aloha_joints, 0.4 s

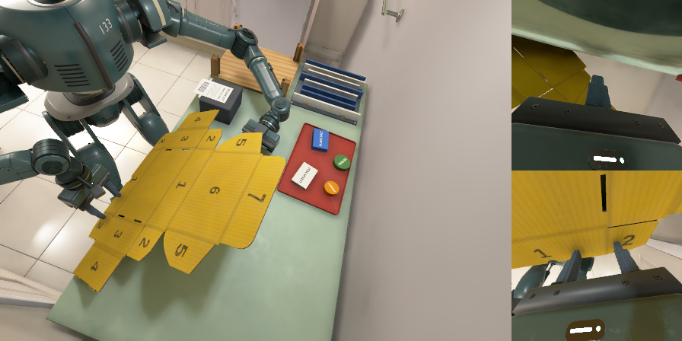R joints 83 62 -91 133 -108 78 -132, 373 -195 850, 22 10 -97, 42 -91 1, 59. L joints 59 52 -67 80 149 -55 93, 542 157 907, 17 -96 -24, 98 17 0, 0. Torso joints 316. Base. Camera 804 -179 1554, -28 44 -85, 72 68 12
[1.031, 0.912, -1.176, 1.393, 2.603, -0.960, 1.625, 0.00, 1.450, 1.078, -1.593, 2.324, -1.888, 1.354, -2.301, 0.54, 0.316, 0.000, 0.000, 0.000]

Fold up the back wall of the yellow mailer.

[0.996, 0.805, -1.098, 1.335, 2.525, -0.954, 1.663, 0.00, 1.447, 1.075, -1.596, 2.317, -1.893, 1.353, -2.302, 0.54, 0.317, 0.000, 0.000, 0.000]
